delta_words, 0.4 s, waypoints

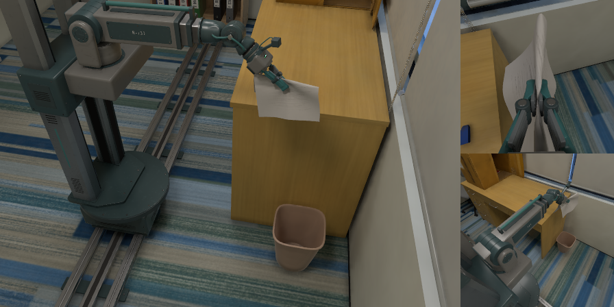R 182 736 1074, 72 61 -32, -41 1 -91, 2. Base. Camera 1674, 1 70 72, 100 -1 0

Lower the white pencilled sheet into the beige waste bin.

R away 1 tipaway 0 close 2 B501488499
